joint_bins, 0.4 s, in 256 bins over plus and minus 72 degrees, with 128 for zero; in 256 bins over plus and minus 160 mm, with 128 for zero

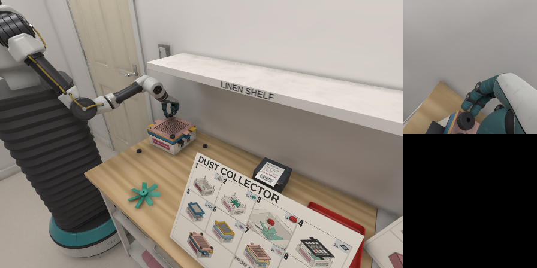R joints 15 21 90 29 -69 -14, 517 -337 113, -1 0 -100, 97 22 -1, 31, tips 15 24 125, 24 70 125, 7 70 125, -10 40 66, -22 39 60. Torso joints 452. Base. Camera -14 -1215 647, 55 63 -55, 75 -66 -1

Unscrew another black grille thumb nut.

132 105 119 56 120 211 82 128 128 128 128 128 128 128 128 128 128 128 128 128 128 128 128 128 128 128
